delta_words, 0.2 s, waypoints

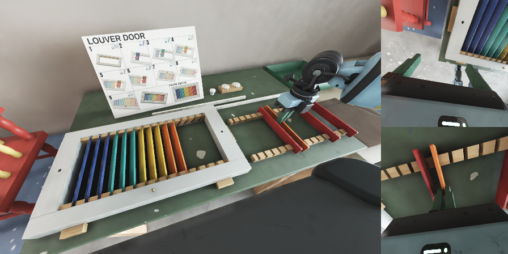R 357 372 342, 1 100 -1, 96 0 28, 5. L -396 228 29, 0 100 0, 96 0 28, 110. Base. Camera 1257, 0 77 63, 100 0 0

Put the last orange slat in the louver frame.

R left 1 up 20 near 1 tipaway 0 close 5 L right 0 B500500500
